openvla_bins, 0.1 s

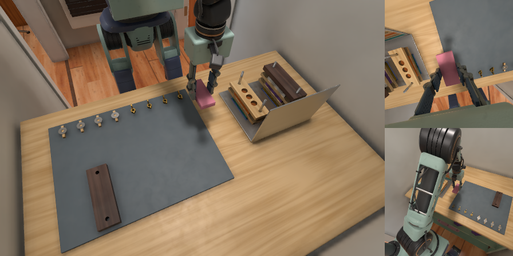R 26 -111 603, -6 54 84, -91 31 -26, 44. Base. Camera 605, 5 -53 -84

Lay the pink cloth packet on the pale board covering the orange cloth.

145 121 128 128 128 128 68 128 128 128
